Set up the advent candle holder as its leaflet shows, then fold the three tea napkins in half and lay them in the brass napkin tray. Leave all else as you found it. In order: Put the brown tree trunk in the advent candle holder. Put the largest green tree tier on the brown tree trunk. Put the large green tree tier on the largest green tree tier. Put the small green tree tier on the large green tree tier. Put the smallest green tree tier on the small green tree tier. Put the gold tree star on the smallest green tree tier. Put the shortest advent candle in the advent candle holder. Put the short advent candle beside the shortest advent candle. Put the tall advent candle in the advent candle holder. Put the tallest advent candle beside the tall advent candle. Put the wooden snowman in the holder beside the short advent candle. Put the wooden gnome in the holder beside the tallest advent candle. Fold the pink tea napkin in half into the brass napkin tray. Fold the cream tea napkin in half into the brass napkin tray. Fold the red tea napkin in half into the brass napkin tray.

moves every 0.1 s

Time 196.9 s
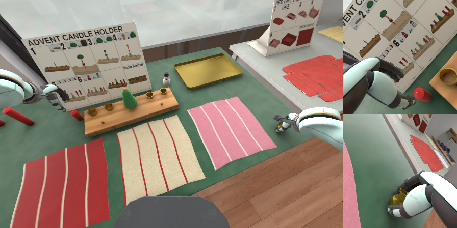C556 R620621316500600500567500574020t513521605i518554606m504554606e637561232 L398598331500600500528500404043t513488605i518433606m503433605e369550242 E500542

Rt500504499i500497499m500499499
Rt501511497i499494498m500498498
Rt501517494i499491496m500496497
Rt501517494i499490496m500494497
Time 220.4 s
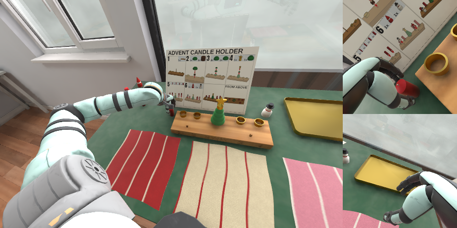C546 R635586282473594521562500579049t513508605i518570605m503570605e616579189 L485617372500600500461500408043t513488605i518433606m503433605e406565322 E540536

hold
hold
Lt500497500i500503500m500503500
Lt500495500i500505500m500505500
Li500505500m500505500
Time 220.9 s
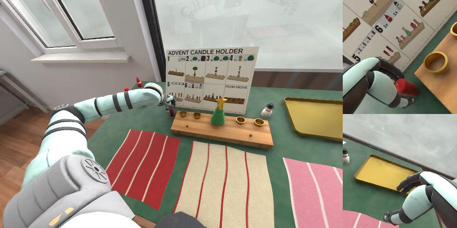C546 R635586282473594521562500579049t513508605i518570605m503570605e616579189 L485618372500600500461500408037t513486605i518436606m503436605e406565322 E540536

Lt500495500i500507500m500505500
Lt500496500i500507500m500505500
Lt500495500i500507500m500505500
Lt500495500i500507500m500505500
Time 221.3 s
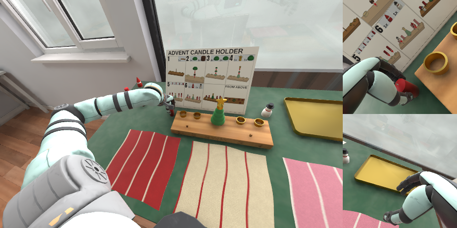C546 R635586282473594521562500579049t513508605i518570605m503570605e616579189 L485618372500600500461500408025t513481605i518444606m503442605e406565322 E540536

Lt500495500i500507500m500505500
Lt500500499i500502500m500505500
Li500501499m500505500
Lm500506500
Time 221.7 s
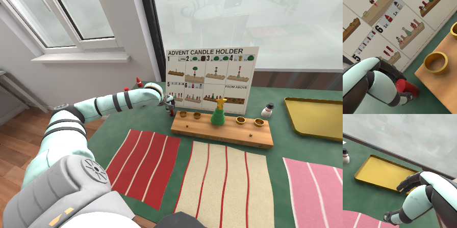C546 R635586282473594521562500579049t513508605i518570605m503570605e616579189 L485618372500600500461500408022t513481604i518446606m503447606e406565322 E540536

Lt500499500i500503499m500501500
Lt500493499i500506499m500501499
Lt501488498i499509498m500501498
Lt501488498
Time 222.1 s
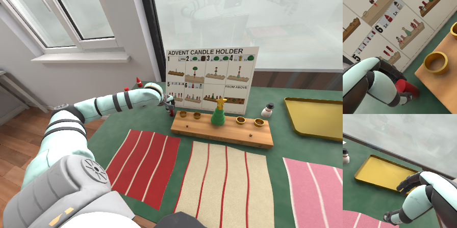C546 R635586282473594521562500579049t513508605i518570605m503570605e616579189 L485618372500600500461500408020t512481604i518448606m503448605e406565322 E540536

Lm500503499
hold
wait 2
L500497499
L500496499
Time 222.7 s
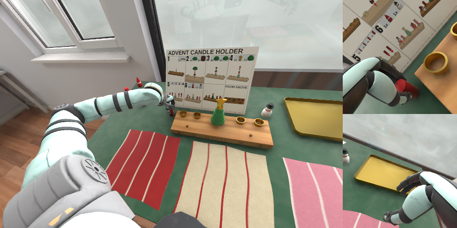C546 R635586282473594521562500579049t513508605i518570605m503570605e616579189 L485618372500600500461500408020t512480604i517448606m503448605e406565322 E540536

L499494499
L499492499t501488497i500509497
L499487499
L500482499
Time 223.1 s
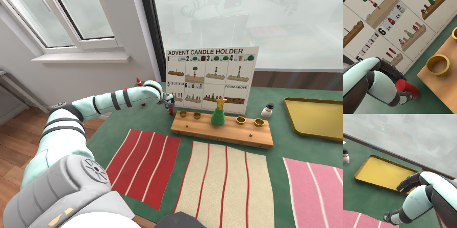C546 R635586282473594521562500579049t513508605i518570605m503570605e616579189 L485614372500600500461500408020t512480604i518448606m503448605e406563322 E540536

L500477499
L500473498
L503473496
L507476494500502500500e505496504
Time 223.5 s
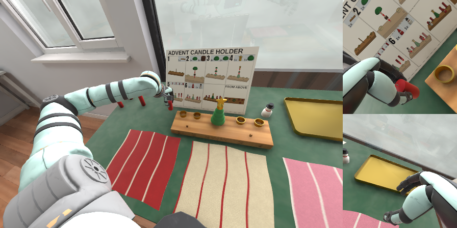C546 R635586282473594521562500579049t513508605i518570605m503570605e616579189 L485604371500600500461500408020t512480604i518448606m503448605e406556323 E540536

L513484491500505500500
L519493487500507499500
L522497486500507498500
L521498486500507499500
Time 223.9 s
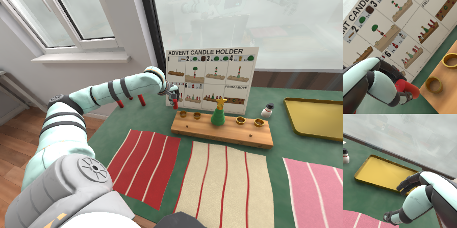C546 R635587282473594521562500579049t513508605i518570605m503570605e616579190 L493600367501600500453501412020t512480604i518448606m503448605e409558325 E540536

L518499487500507499500
L515501489499506499500
L509503493
L504504496500501499500
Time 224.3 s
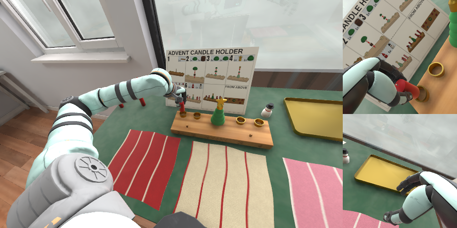C546 R635586282473594521562500579049t513508605i518570605m503570605e616579189 L500601363502600500446501416020t512480604i518448606m503448605e413562327 E540536

L501502498
hold
hold
L499501499501500500500
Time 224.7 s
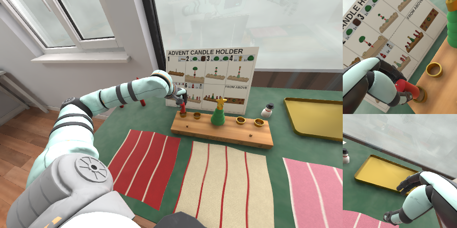C546 R635586282473594521562500579049t513508605i518570605m503570605e616579189 L501602362503600500445501416020t512480604i518448606m503448605e413563327 E540536

L499503499
L499503499501500500500
L499502499
L499502499
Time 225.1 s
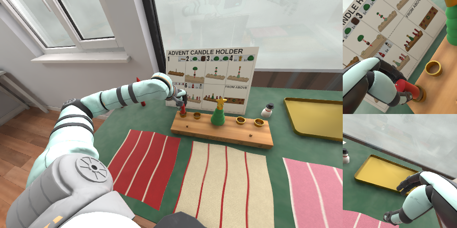C546 R635586282473594521562500579049t513508605i518570605m503570605e616579189 L500604362503600501445502416020t512480604i518448606m503448605e413564327 E540536

L499502499
L500501499
L500501499
L499501499
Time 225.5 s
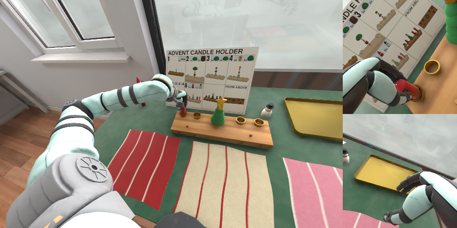C546 R635586282473594521562500579049t513508605i518570605m503570605e616579189 L500606362503600501445502416020t512480604i518448606m503448605e413565326 E540536

L499502499
L499502499
L500502499
L500502499
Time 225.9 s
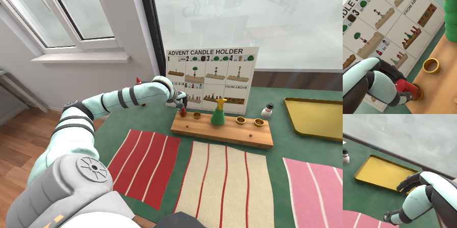C546 R635586282473594521562500579049t513508605i518570605m503570605e616579189 L500607362502600501445502416020t512480604i518448606m503448605e413566326 E540536

L499502499
L499502499
L499502499
L499502499
